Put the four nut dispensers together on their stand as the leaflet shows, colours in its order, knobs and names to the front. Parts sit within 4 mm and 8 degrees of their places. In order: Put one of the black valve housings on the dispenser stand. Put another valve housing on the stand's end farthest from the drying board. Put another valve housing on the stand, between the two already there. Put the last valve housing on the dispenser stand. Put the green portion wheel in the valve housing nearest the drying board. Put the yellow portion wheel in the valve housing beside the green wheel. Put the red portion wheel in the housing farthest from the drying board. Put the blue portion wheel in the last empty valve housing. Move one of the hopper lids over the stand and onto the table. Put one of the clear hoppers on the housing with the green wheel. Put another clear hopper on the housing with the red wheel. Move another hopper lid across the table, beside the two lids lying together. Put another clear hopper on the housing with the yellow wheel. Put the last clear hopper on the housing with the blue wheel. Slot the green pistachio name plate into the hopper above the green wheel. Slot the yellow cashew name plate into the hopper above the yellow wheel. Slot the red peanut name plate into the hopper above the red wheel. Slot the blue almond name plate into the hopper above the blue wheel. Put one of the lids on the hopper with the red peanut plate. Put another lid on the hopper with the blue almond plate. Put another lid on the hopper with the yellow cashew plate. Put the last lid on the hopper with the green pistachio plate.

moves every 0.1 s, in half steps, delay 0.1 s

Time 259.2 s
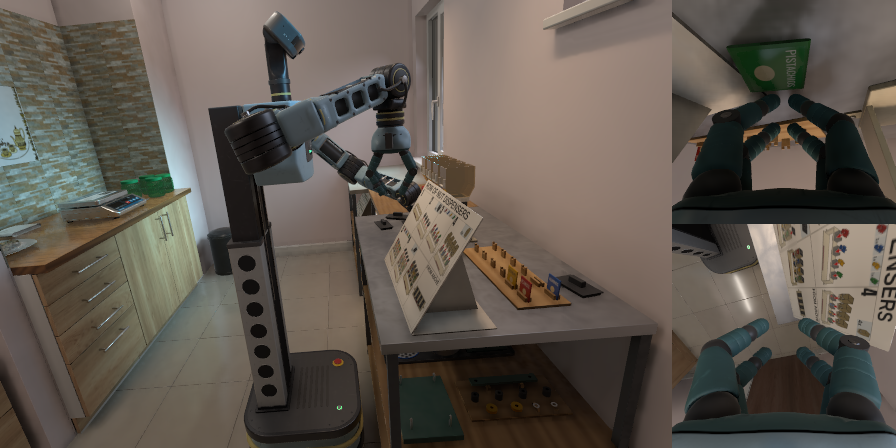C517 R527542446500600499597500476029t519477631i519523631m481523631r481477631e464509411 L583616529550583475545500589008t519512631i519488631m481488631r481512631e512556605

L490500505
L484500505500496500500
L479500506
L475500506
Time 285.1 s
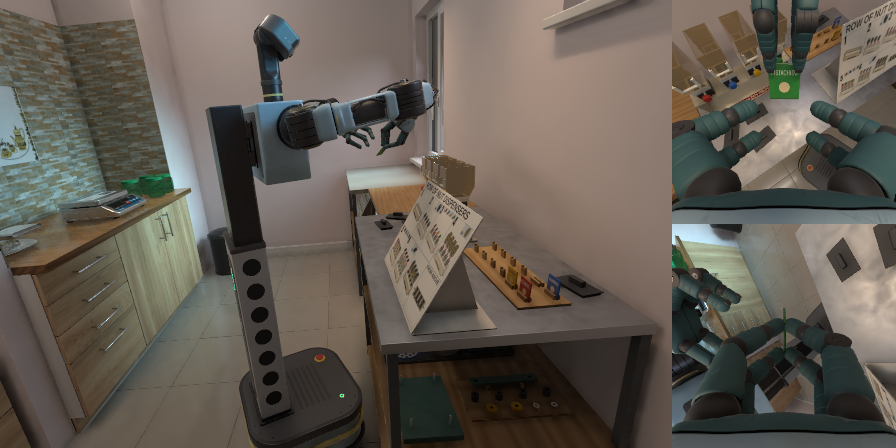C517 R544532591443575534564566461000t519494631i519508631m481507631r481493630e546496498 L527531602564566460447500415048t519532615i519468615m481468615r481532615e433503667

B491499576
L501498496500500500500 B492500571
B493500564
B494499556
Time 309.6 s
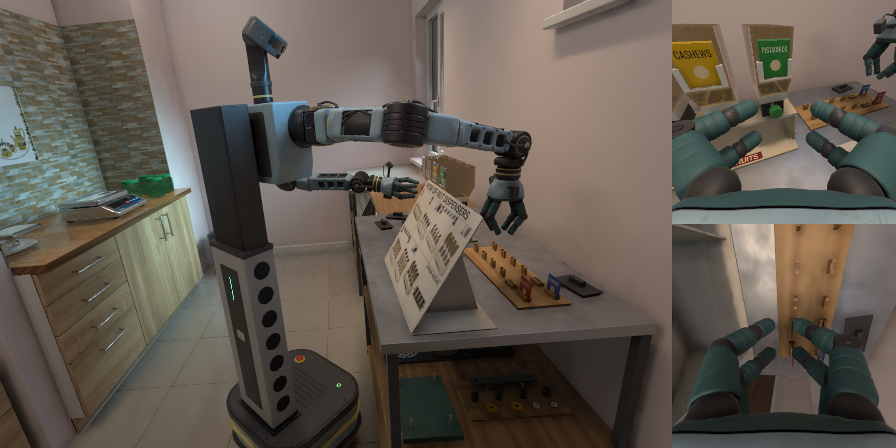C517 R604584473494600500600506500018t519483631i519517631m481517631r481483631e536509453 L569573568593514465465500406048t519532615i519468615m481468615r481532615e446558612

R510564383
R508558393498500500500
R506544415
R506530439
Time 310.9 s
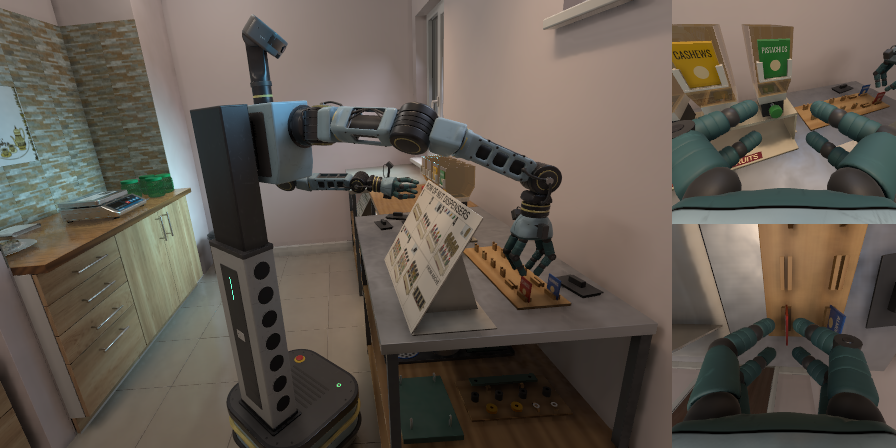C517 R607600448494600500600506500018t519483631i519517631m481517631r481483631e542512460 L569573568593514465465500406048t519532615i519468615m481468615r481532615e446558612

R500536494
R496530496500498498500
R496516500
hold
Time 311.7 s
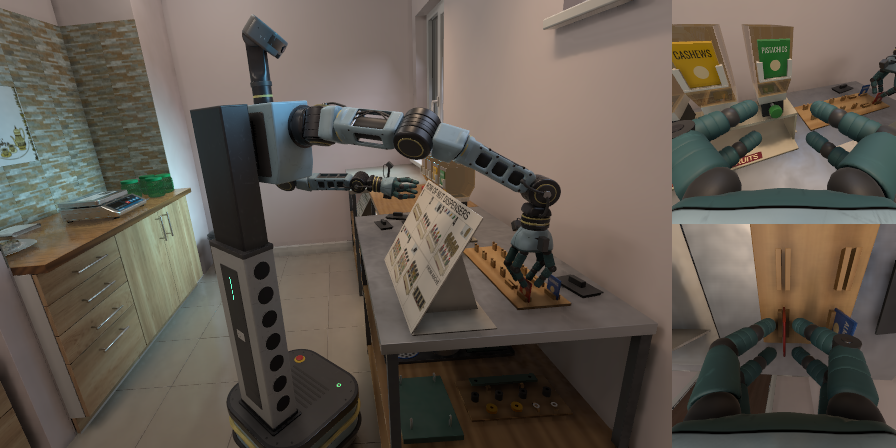C517 R608607447495600500600505501014t519485631i519515631m481515631r481484631e545515464 L569573568593514465465500406048t519532615i519468615m481468615r481532615e446558612

Rt500505500i500495500m500495500r500505500
Rt500505500i500495500m500495500
Rt500505500i500495500m500495500r500504500
Rt500505500i500495500m500495500r500505500
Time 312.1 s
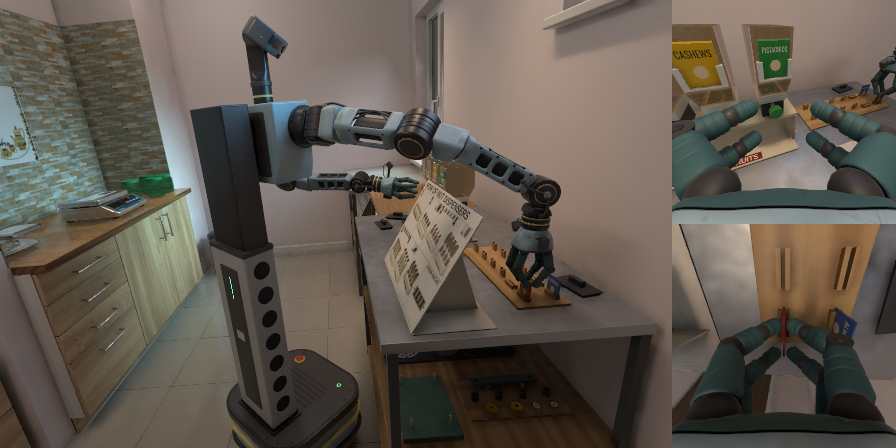C517 R608607447495600500600505501002t519491631i519510631m481510631r481489631e545515464 L570573568593514465465500406048t519532615i519468615m481468615r481532615e446558612

Rt500501500i500499500m500495500
Rm500499499r500505500
Rt500505498i500493497m500494497r500504498
Rt500509496i500487494m500489494r500509495
Rt500512495i500483492m500484492r500513493
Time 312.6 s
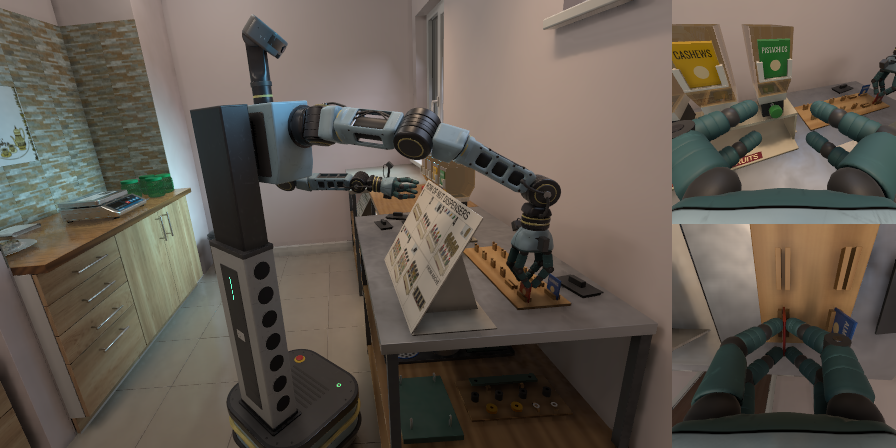C517 R608607447495600500600505501000t519492632i519509632m481508632r481492632e545515464 L569573568593514465465500406048t519532615i519468615m481468615r481532615e446558612

Rr500513493
Rt500510495
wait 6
Rt500505498i500492497m500493497r500506498
Rt500499500i500499500m500501500r500501500
Rt500498500i500502500m500502500r500498500
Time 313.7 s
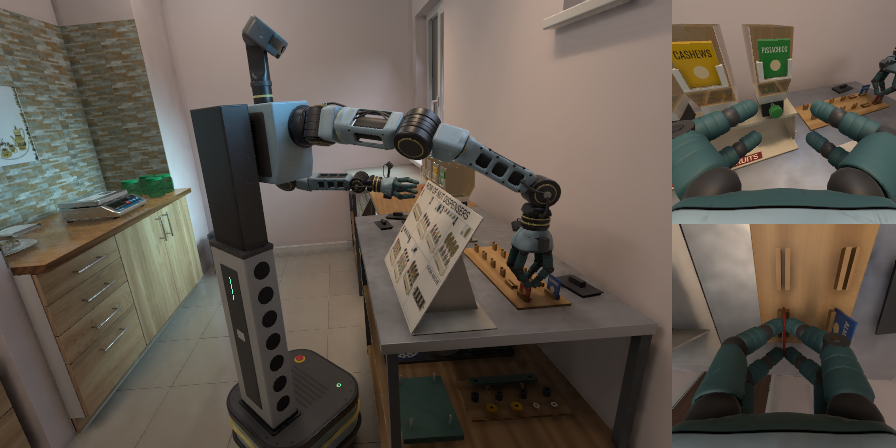C517 R608607447495600500600505501000t519493631i519508631m481507631r481492631e545515464 L570573568593514465465500406048t519532615i519468615m481468615r481532615e446558612

Rt500496500i500504500m500504500r500496500
hold
hold
Rr500500499
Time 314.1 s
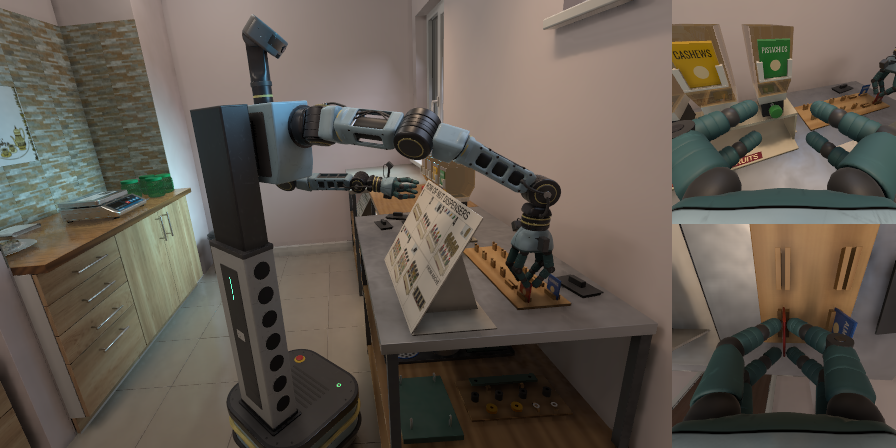C517 R608607447495600500600505501006t519489631i519512632m481511631r481489631e545515464 L570573568593514465465500406048t519532615i519468615m481468615r481532615e446558612

Rt500499500r500501500
Rr500500501
R496494502r500500501
Rt500506500i500494499m500495500r500504500
Rt500506500r500506500
Rt500506500i500494500m500495500
Rt500502499i500499499m500499499r500501499
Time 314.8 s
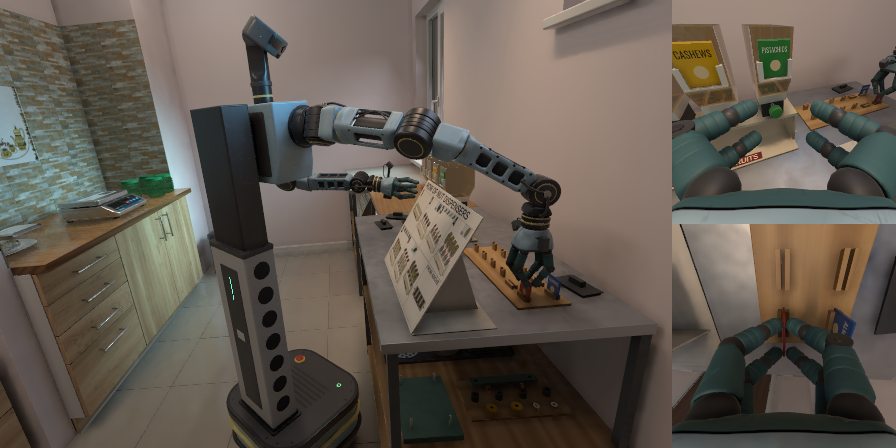C517 R608606447495600500600505501001t519492632i519509631m481509631r481491631e545515464 L570573568593514465465500406048t519532615i519468615m481468615r481532615e446558612

Rt500505498i500493497m500493497r500506497
Rt500508496i500487494m500488494r500511494
Rt500510495i500484492m500485493r500514493
hold
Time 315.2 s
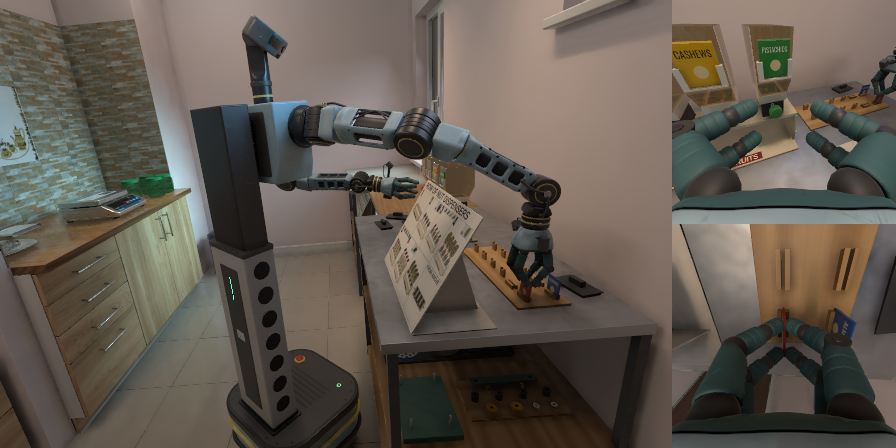C517 R608606447495600500600505501000t519493631i519508631m481508631r481493631e545515464 L570573568593514465465500406048t519532615i519468615m481468615r481532615e446558612

hold
hold
Ri500486493
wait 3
R496484500
R494468502
R489446517
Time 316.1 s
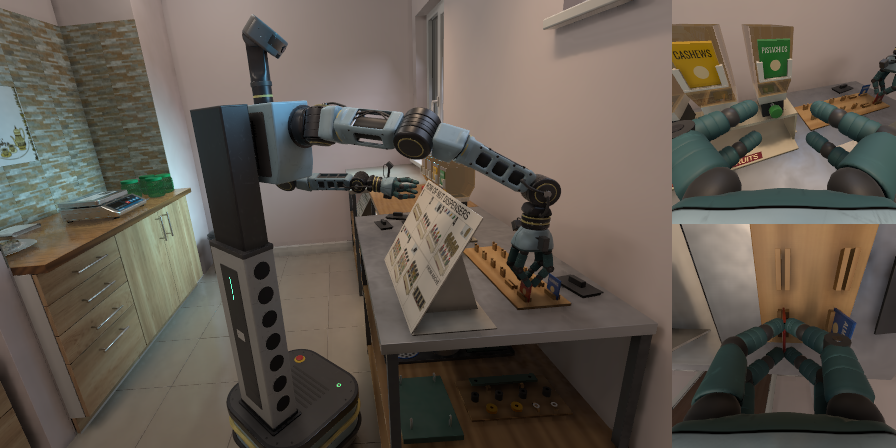C517 R608606447495600500600505501000t519494631i519508631m481507631r481493631e545515464 L570573568593514465465500406048t519532615i519468615m481468615r481532615e446558612

R481430539
R473424570
R469422597500502498500
R466424615
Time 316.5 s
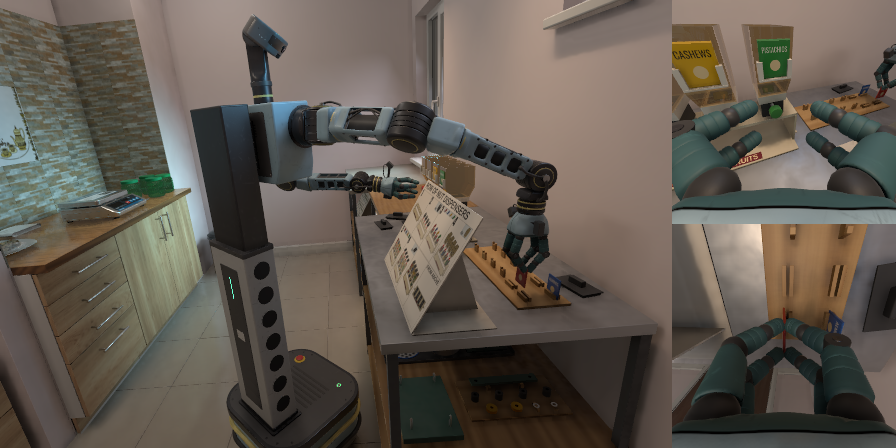C517 R606597452495600500600505501000t519494631i519508631m481507631r481493631e538511456 L570573568593514465465500406048t519532615i519468615m481468615r481532615e446558612

R467426625500502498500
R465428627502500498500
R467430629502500498500
R465430627502500498500
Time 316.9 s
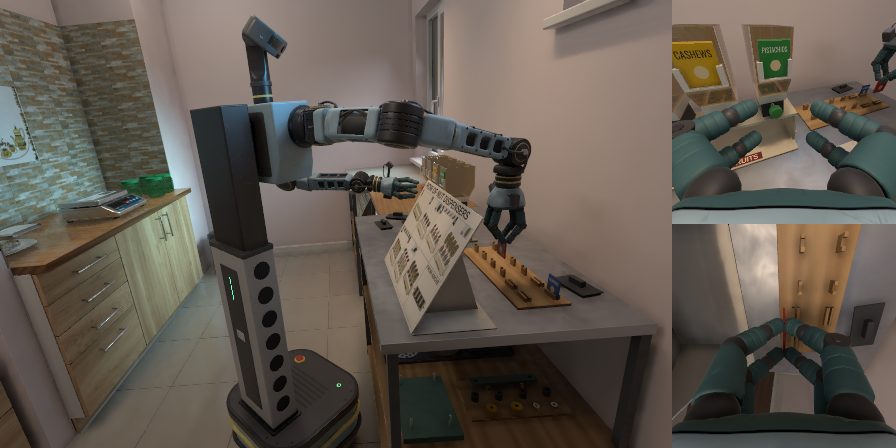C517 R601585471497600499600503500000t519494631i519508631m481507631r481493631e532509450 L570573568593514465465500406048t519532615i519468615m481468615r481532615e446558612

R465430627
R465430629502502498500
R467432629
R467432631502502498500
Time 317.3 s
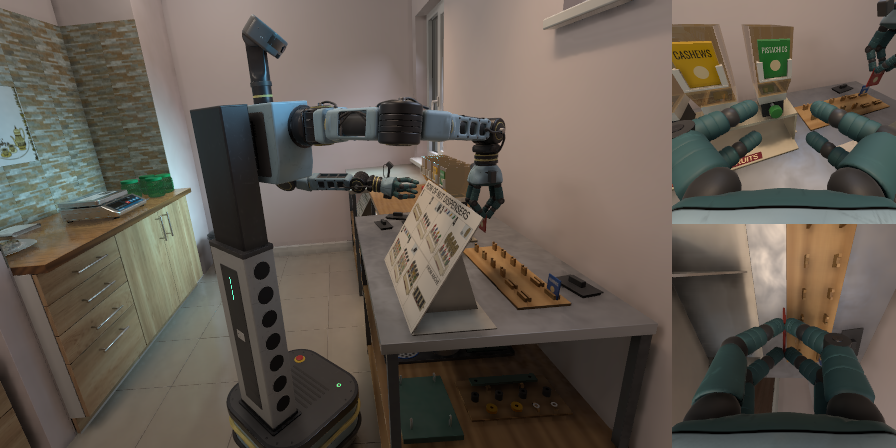C517 R597573492499600499600501500000t519494631i519508631m481507631r481493631e533508451 L570573568593514465465500406048t519532615i519468615m481468615r481532615e446558612

R467434629
R465436631500500498500
R467436631500500498500
R467436631
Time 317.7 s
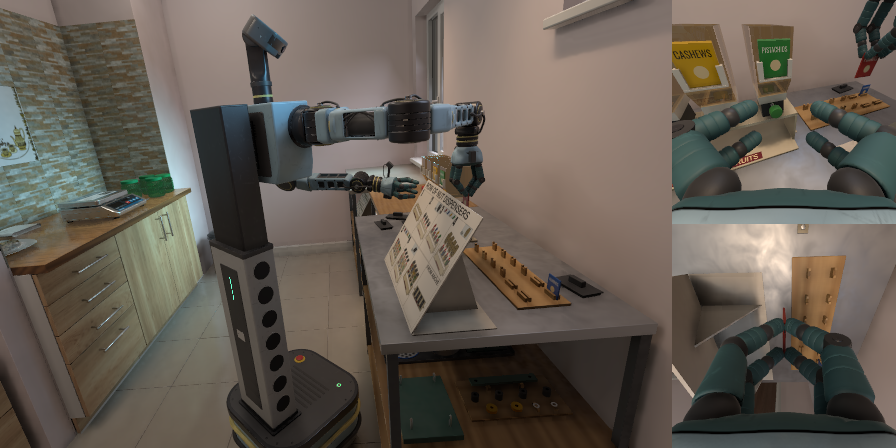C517 R592563513501600500600499499000t519494631i519508631m481507631r481493631e539507457 L570573568593514465465500406048t519532615i519468615m481468615r481532615e446558612

R469436631502500498500
R471438630502500496500
R473438630e549478595
R476438632500502496500e546472603
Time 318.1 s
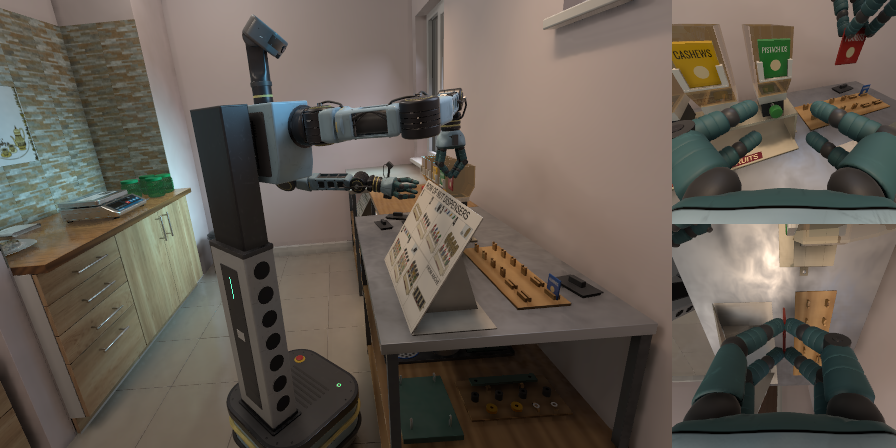C517 R587552535502600499600498499000t519494631i519508631m481507631r481493631e548506469 L570573568593514465465500406048t519532615i519468615m481468615r481532615e446558612

R476438632
R478442634
R480448634502500496500
R483460630
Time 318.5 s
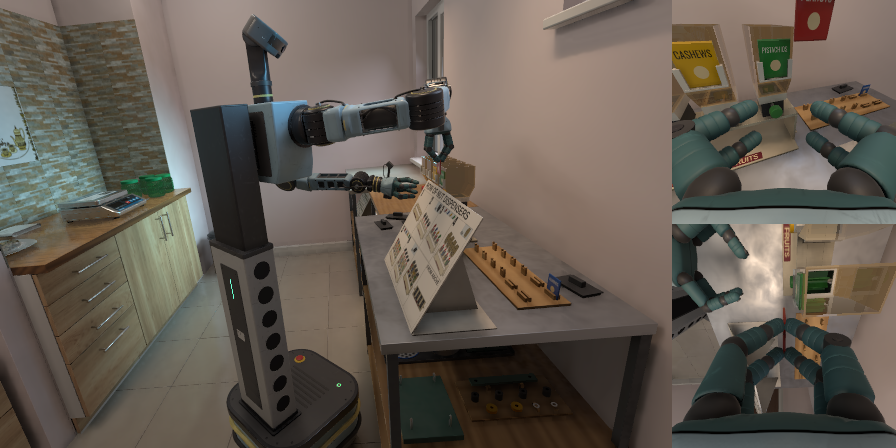C517 R584543557503600499600497498000t519494631i519508631m481507631r481493631e555501487 L570573568593514465465500406048t519532615i519468615m481468615r481532615e446558612

R485472621
R487486595
R491494567
R495500536
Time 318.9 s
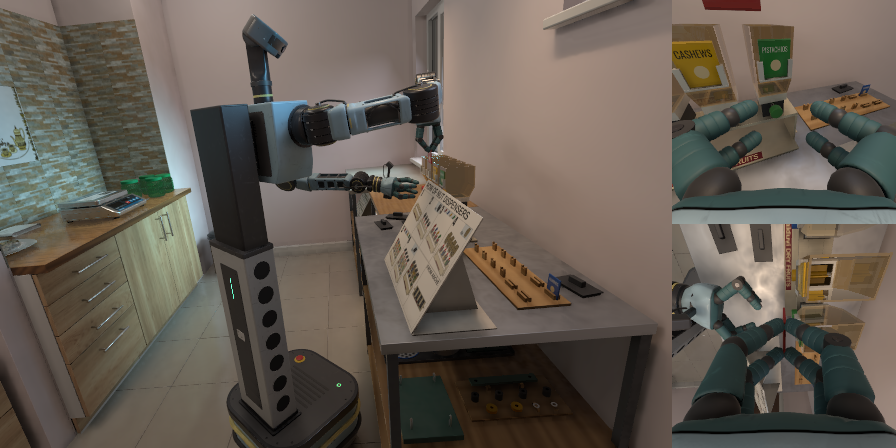C517 R582537577504600499600495498000t519494631i519508631m481507631r481493631e557498506 L570573568593514465465500406048t519532615i519468615m481468615r481532615e446558612

hold
R496500504
hold
hold
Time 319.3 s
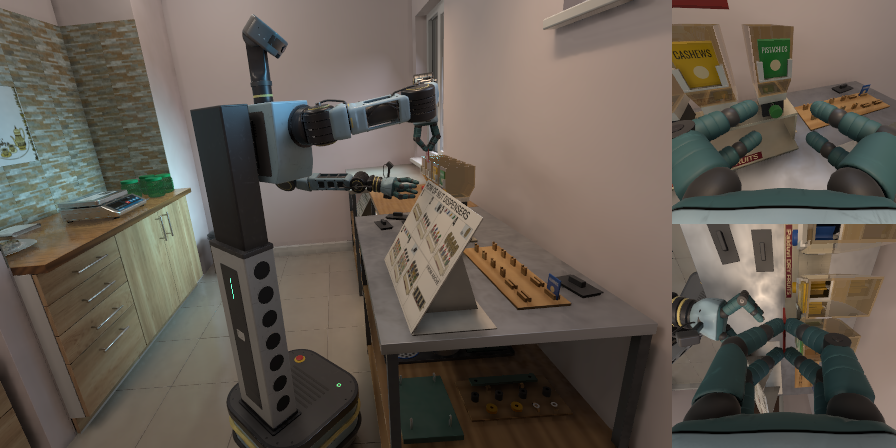C517 R582537581505600499600495498000t519494631i519508631m481507631r481493631e557498510 L570573568593514465465500406048t519532615i519468615m481468615r481532615e446558612

B501501500
B505505500
B514514500
B524524501
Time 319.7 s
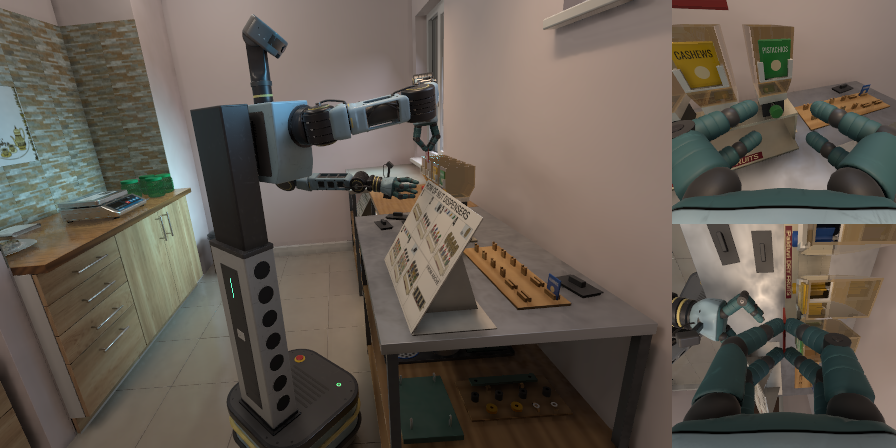C517 R582537582505600500600495498000t519494631i519508631m481507631r481493631e557498511 L570573568593514465465500406048t519532615i519468615m481468615r481532615e446558613

B533533501
B539540501
B543544501
B544545501
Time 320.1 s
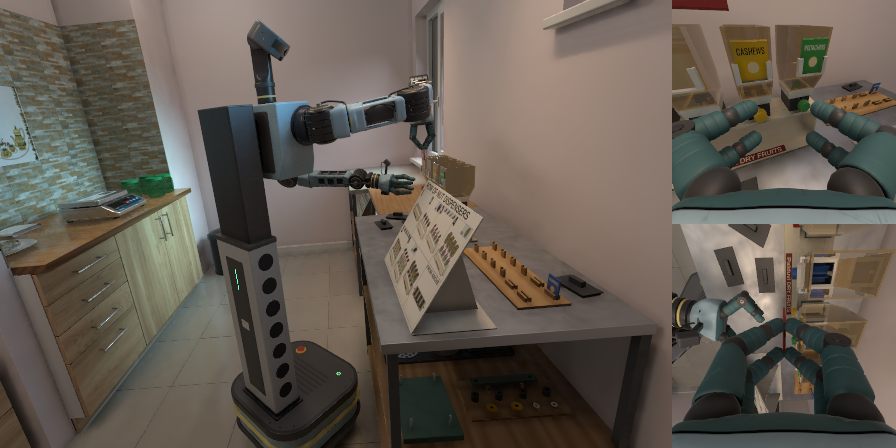C517 R582538601505600500600495498000t519494631i519508631m481507631r481493631e557498530 L570573587593514465465500406048t519532615i519468615m481468615r481532615e446558632

Ri500485493 B542542501
B538538501
B531532501
B523523501
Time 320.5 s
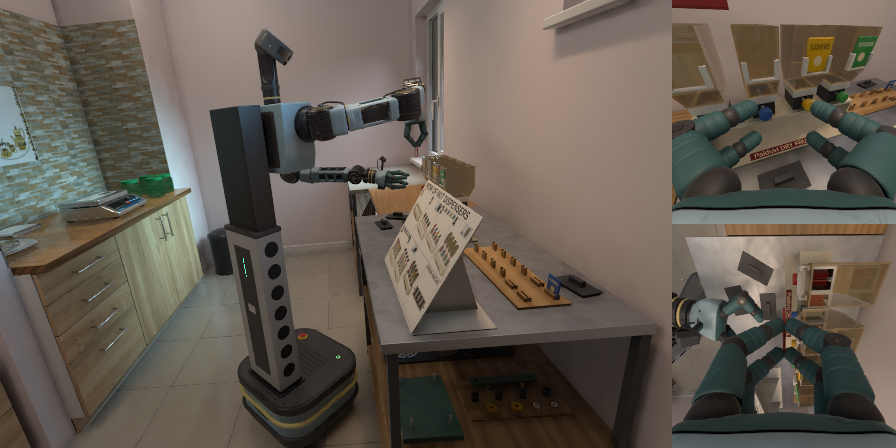C517 R582537627505600500600495499000t519494631i519508631m481507631r481493631e557498554 L570573613593514465465500406048t519532615i519468615m481468615r481532615e446558656

B513512501
hold
hold
hold
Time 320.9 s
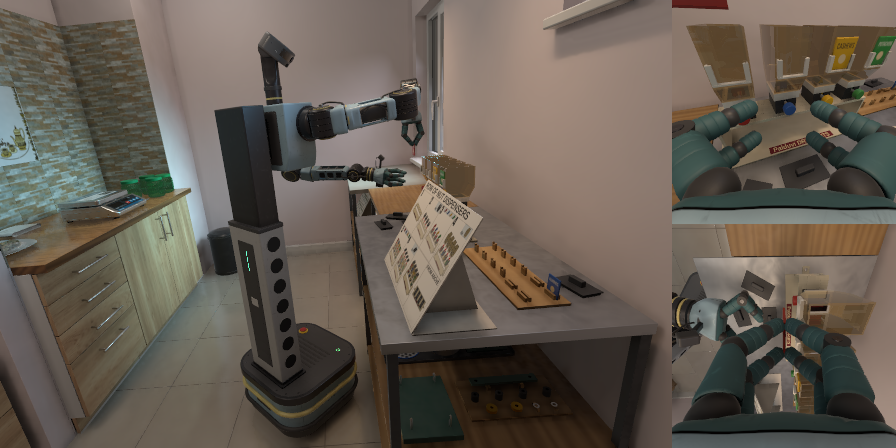C517 R581537637505600499600495499000t519494631i519508631m481507631r481493631e558498563 L569573623593514466465500406048t519532615i519468615m481468615r481532615e446558665

hold
hold
hold
hold
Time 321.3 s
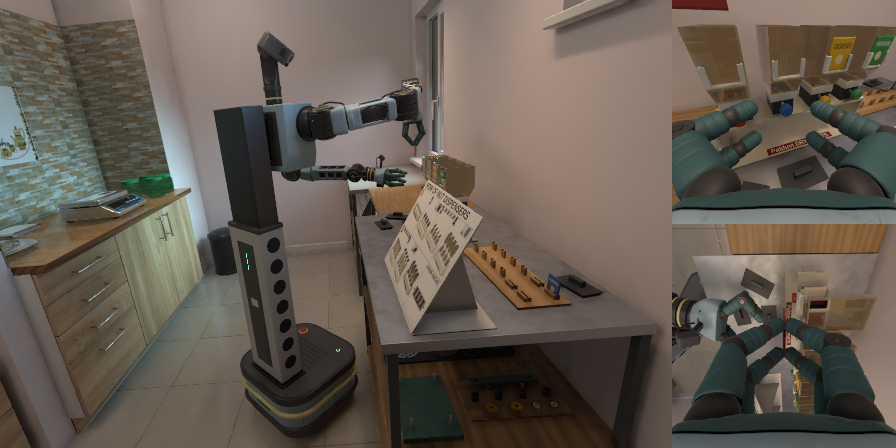C517 R582537635505600500600495499000t519494631i519508631m481507631r481493631e557498564 L570573622593514466465500406048t519532615i519468615m481468615r481532615e446558665

hold
R502506498
R510518499
R518536501
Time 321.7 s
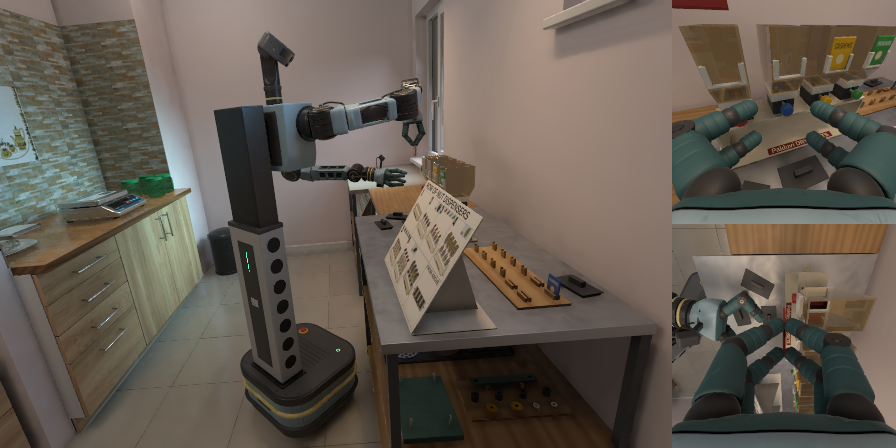C517 R582538635505600500600495499000t519494631i519508631m481507631r481493631e558498564 L570573622593514466465500406048t519532615i519468615m481468615r481532615e446558665

R526548498500498502500
R528548498
R526540496
R520526499
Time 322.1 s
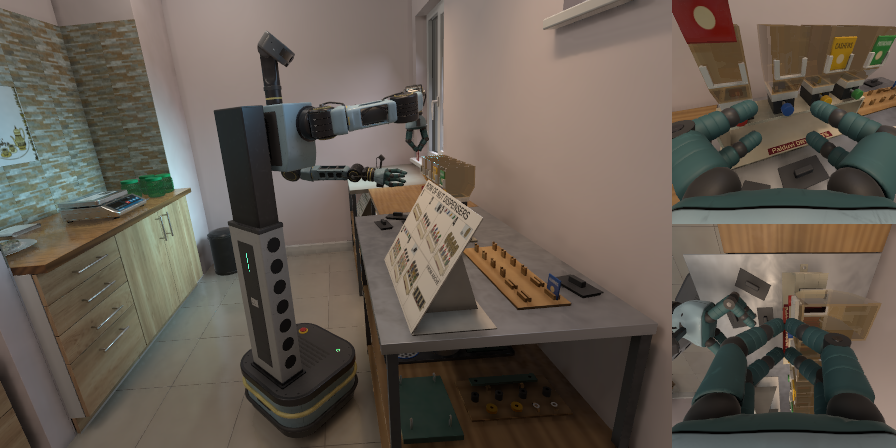C517 R586545635504600500600496499000t519494631i519508631m481507631r481493631e558501564 L570573622593514466465500406048t519532615i519468615m481468615r481532615e446558665

R516516499
R510508499
hold
hold
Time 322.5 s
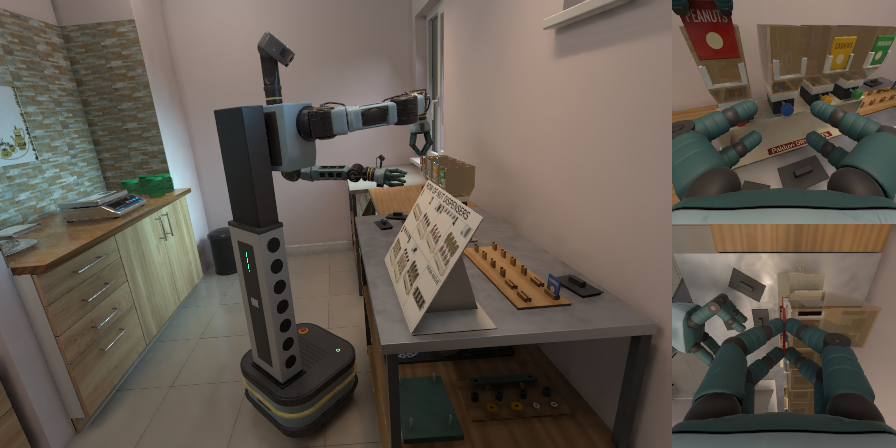C517 R590548635504600500600496500000t519494631i519508631m481507631r481493631e558503565 L570573622593514466465500406048t519532615i519468615m481468615r481532615e446558665

hold
hold
R498498500
R500500502
R500502502498502500500
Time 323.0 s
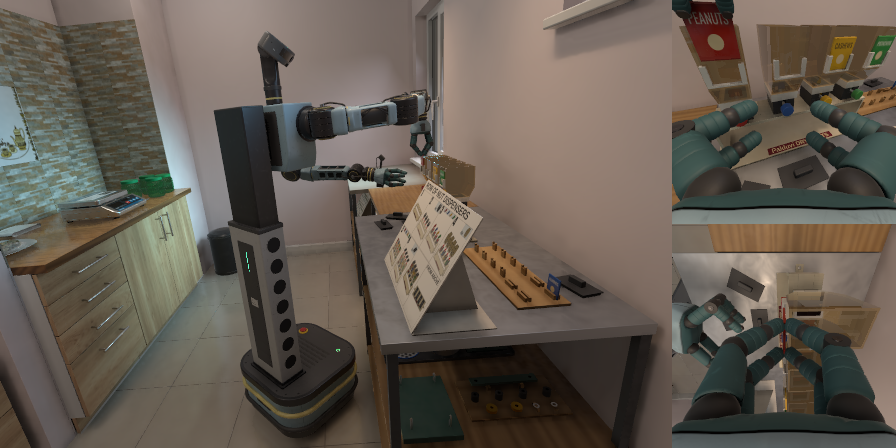C517 R590549635504600500600496500000t519494631i519508631m481507631r481493631e558503565 L570573622593514466465500406048t519532615i519468615m481468615r481532615e446558665

R502502502
R500502502
R500504502
R498506500500500502500
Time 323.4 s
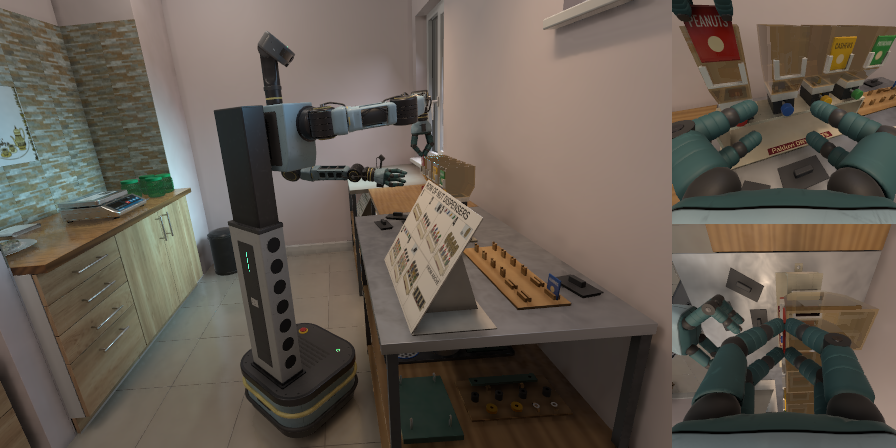C517 R591549636504600499600496499000t519494631i519508631m481507631r481493631e558503566 L570573622593514466465500406048t519532615i519468615m481468615r481532615e446558665

R498506500
R498506500500500504500t500508496i500484492
hold
hold
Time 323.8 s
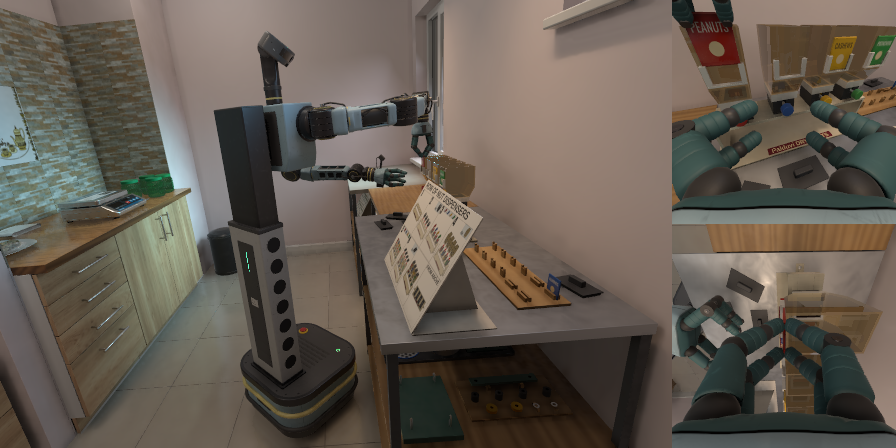C517 R591551636502600499600498499000t519494631i519508631m481507631r481493631e558503567 L570573622593514466465500406048t519532615i519468615m481468615r481532615e446558665

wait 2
Rt500504498i500492496m500493497r500507497
Rt500501500i500501500m500501500r500501500
Rt500498500i500502500m500502500r500498500
Rt500496500i500504500m500504500r500496500
Rt500493500i500506500m500506500r500493500
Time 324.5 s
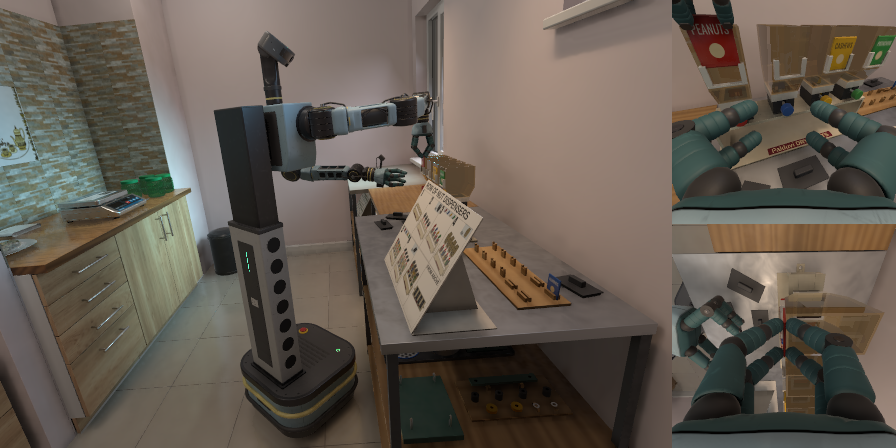C517 R591551636502600499600498499002t519492631i519510631m481509631r481491631e558504567 L570573622593514466465500406048t519532615i519468615m481468615r481532615e446558665

Rt500494500m500506500
Ri500503500m500503500r500496500
Rm500501500
hold
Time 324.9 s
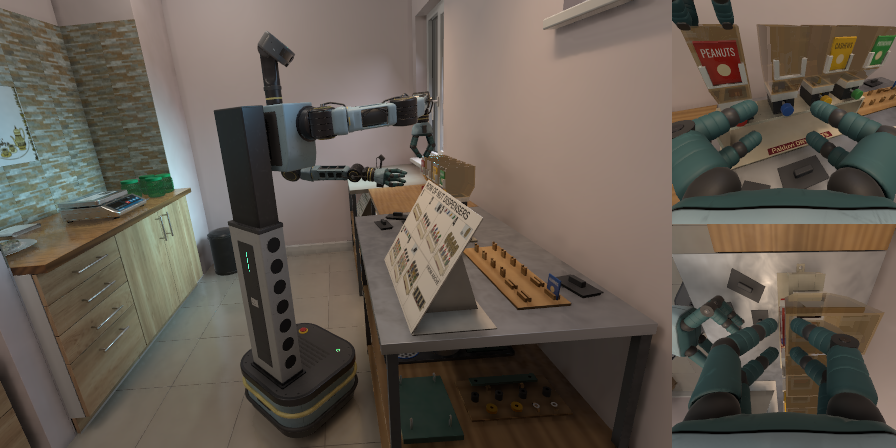C517 R591551636502600499600498499013t519485631i519514631m481514631r481485631e558504567 L570573622593514466465500406048t519532615i519468615m481468615r481532615e446558665

hold
R496490498
R496480498
R496464498
R496454500
R496456500
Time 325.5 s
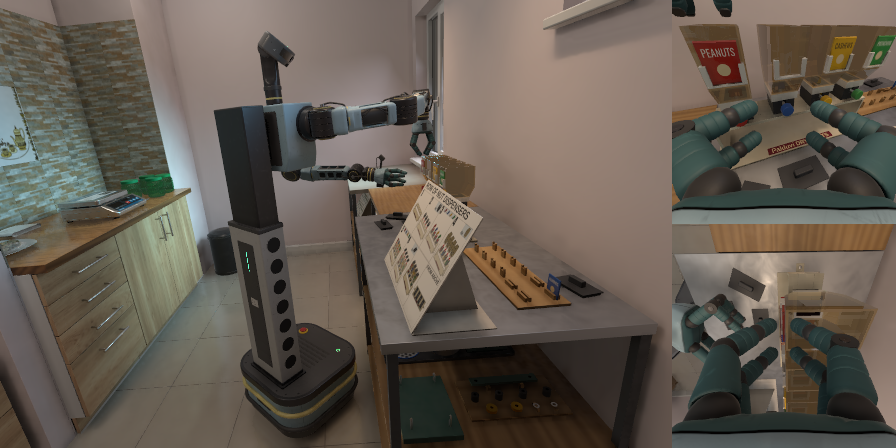C517 R591547635502600499600498499013t519485631i519514631m481514631r481485631e558503567 L570573622593514466465500406048t519532615i519468615m481468615r481532615e446558665

R496464500
hold
hold
R498496500
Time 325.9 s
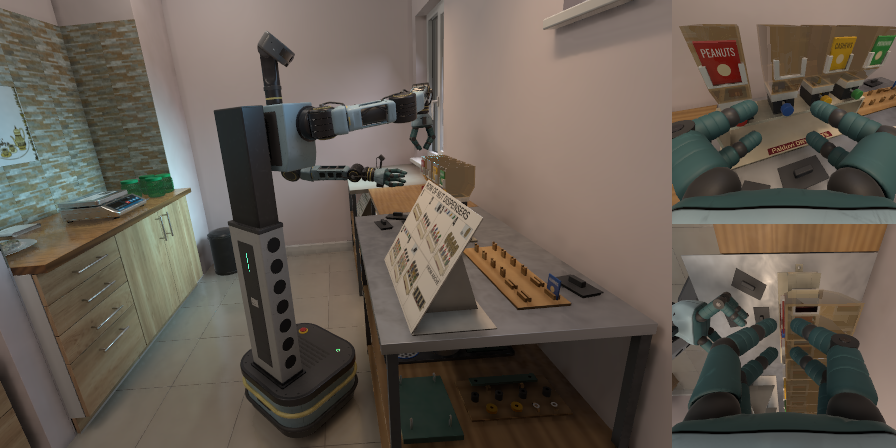C517 R591542636502600499600498499013t519485631i519514631m481514631r481485631e557501568 L570573622593514466465500406048t519532615i519468615m481468615r481532615e446558665

hold
hold
hold
B498499501
B494496504
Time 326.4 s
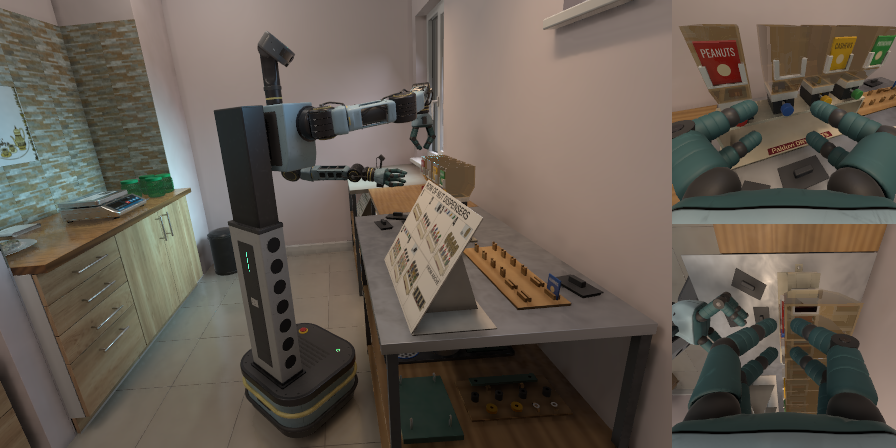C517 R591542636502600499600498499013t519485631i519514631m481514631r481485631e557500568 L570573622593514466465500406048t519532615i519468615m481468615r481532615e446558665

B487491508
B479485512
L496496494 B472480516
B465475519
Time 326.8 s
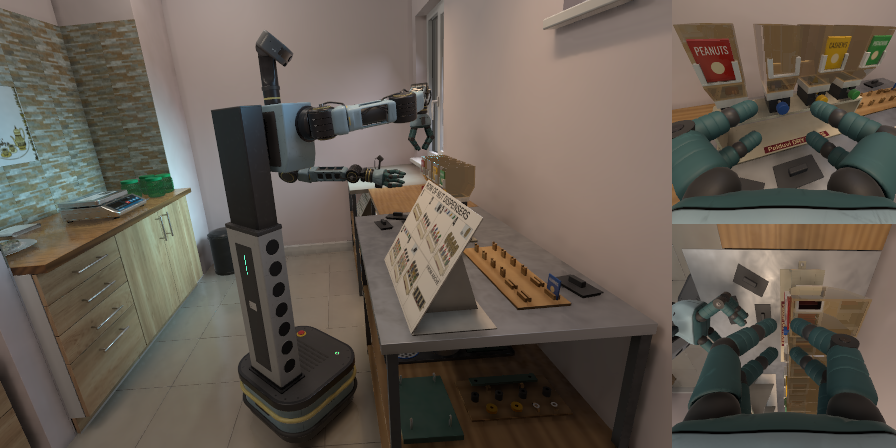C517 R589542633502600499600498502013t519485631i519514631m481514631r481485631e556500564 L567573618594514468468500405048t519532615i519468615m481468615r481532615e443558659

B460471522
R496498498 B455467526
B451464529
B447461531
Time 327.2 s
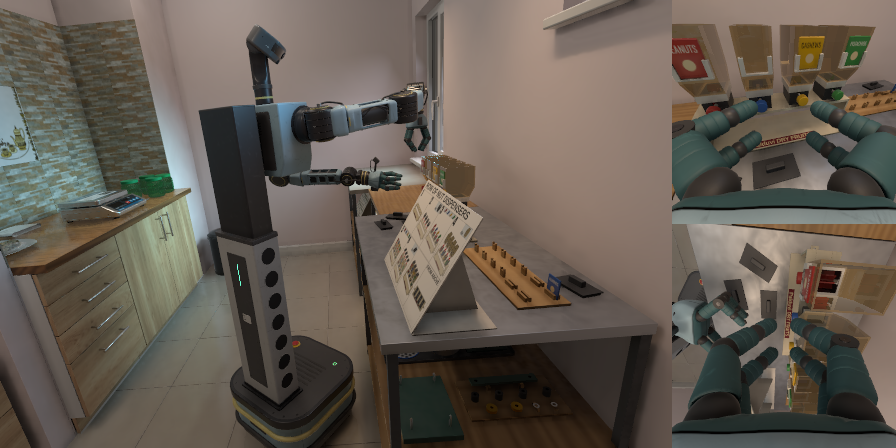C517 R582542621502600499600498508013t519485631i519514631m481514631r481485631e555500552 L562573606596514475474500403048t519532615i519468615m481468615r481532615e435558640

B444459532
B443458533
B442457533
B442457534
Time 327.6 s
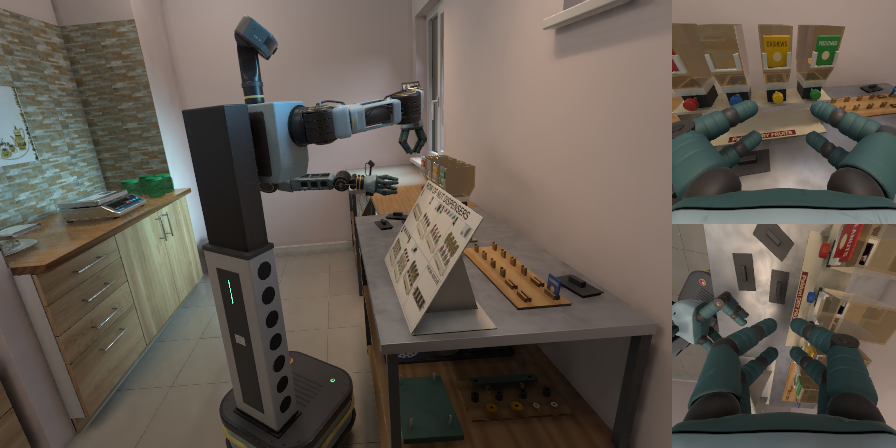C517 R574542606502600499598498518013t519485631i519514631m481514631r481485631e553500535 L555573588598514484484500401048t519532615i519468615m481468615r481532615e426558611

B442458533
B444460532
B447461530
B451464529
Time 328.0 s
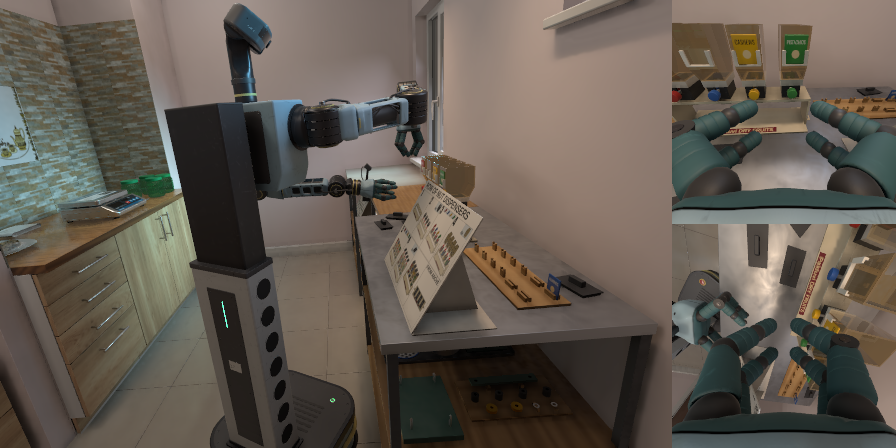C517 R567542589502600500596498527013t519485631i519514631m481514631r481485631e553500517 L550573570599514493493500400048t519532615i519468615m481468615r481532615e420558580

B455467526
B460471523
B466475520
B473481516
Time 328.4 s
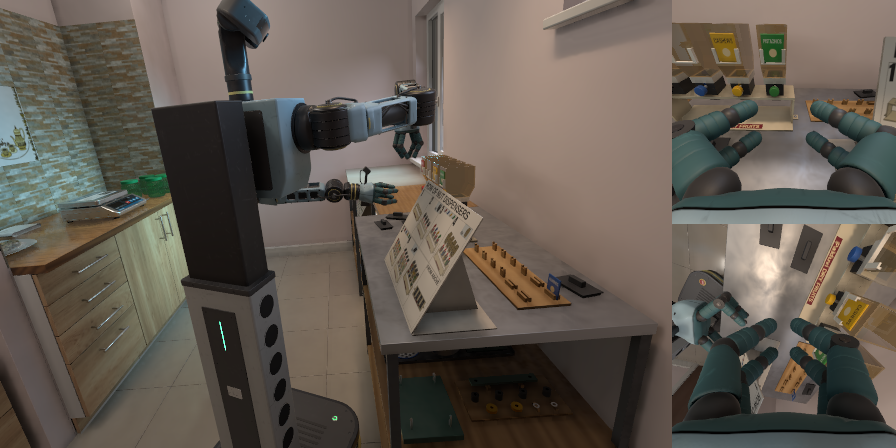C517 R563542577502600500594498534013t519485631i519514631m481514631r481485631e555500503 L548573556599514501501500400048t519532615i519468615m481468615r481532615e417558556

B479486512
B486490508
hold
hold
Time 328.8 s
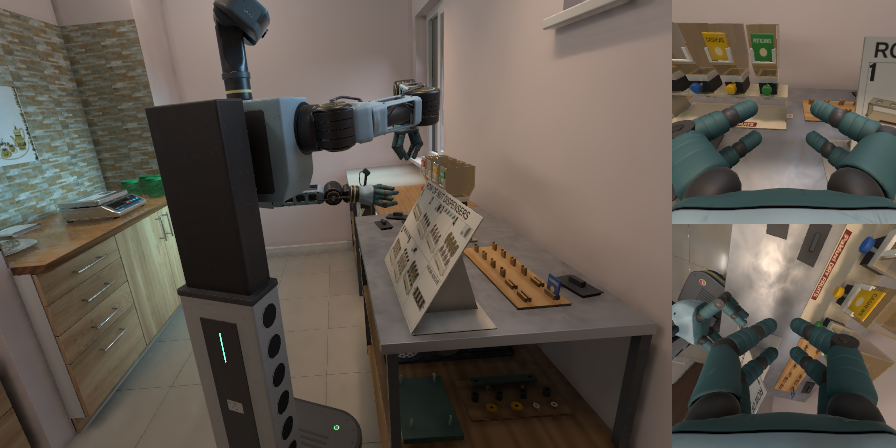C517 R562542571502600500593498537013t519485631i519514631m481514631r481485631e556500497 L547573550599514504504500400048t519532615i519468615m481468615r481532615e416558544

hold
hold
hold
hold
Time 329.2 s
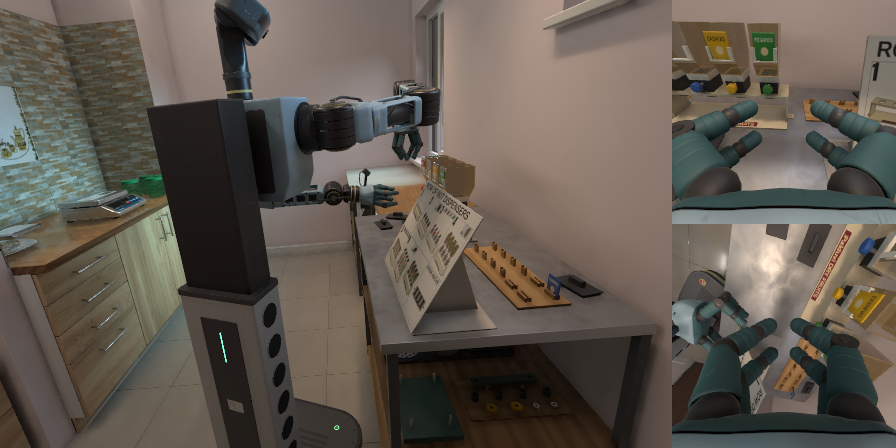C517 R562542572502600499593498537013t519485631i519514631m481514631r481485631e556500496 L547573551599514504504500400048t519532615i519468615m481468615r481532615e416558543

hold
hold
hold
R502498488t500498500i500503500m500503500r500498500
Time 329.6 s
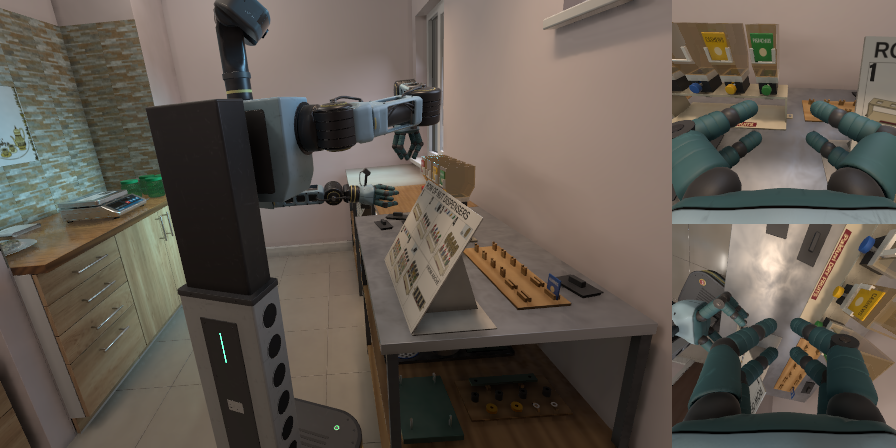C517 R562542571502600500593498537013t519485631i519514631m481514631r481485631e556500496 L547573551599514504504500400048t519532615i519468615m481468615r481532615e416558543

R512500472500502500500
R527504446500504500500t500498500r500498500
R543512424500506500500i500501500m500501500
R554522404499508502500
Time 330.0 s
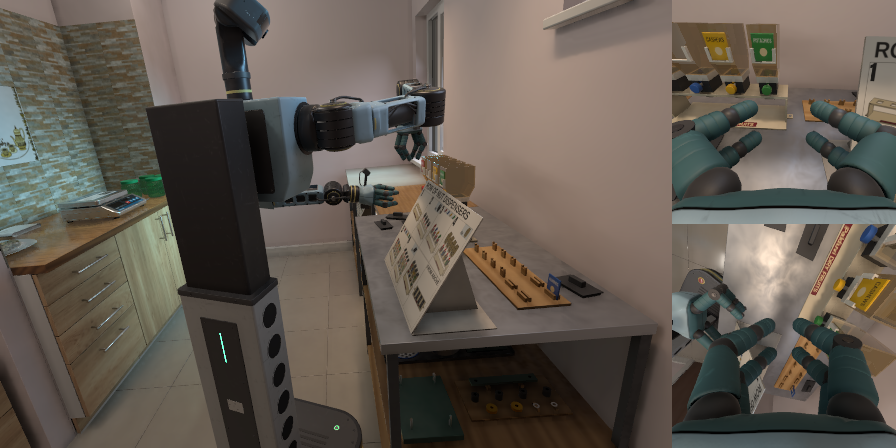C517 R565542567502600500593498536017t519483631i519517631m481517631r481483631e558501493 L547573551599514504504500400048t519532615i519468615m481468615r481532615e416558543

R562530392499508502500
R564538387499510504500
R565542383499510504500
R563544382499510504500
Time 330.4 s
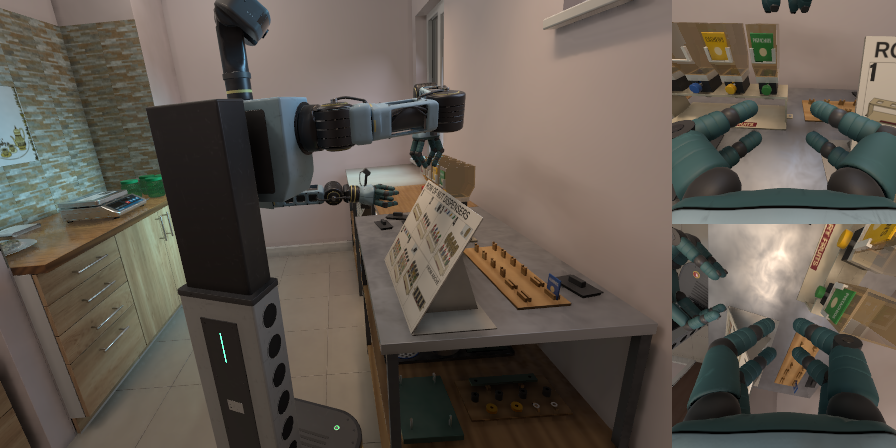C517 R575548549501600500595499532018t519483631i519517631m481517631r481483631e565504476 L547573551599514504504500400048t519532615i519468615m481468615r481532615e416558543

R561546381497512501500
R559546383497512501500
R559548383497512501500
R559550383499512502500
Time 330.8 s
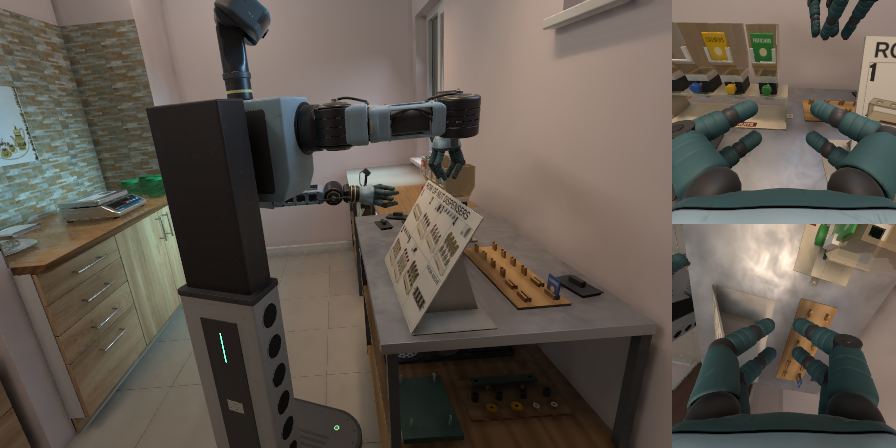C517 R586556530500600500597500525018t519483631i519517631m481517631r481483631e567507458 L547573551599514504504500400048t519532615i519468615m481468615r481532615e416558543

R557550382499512502500
R554552383499512502500
R553554383499512502500
R553554383499512502500
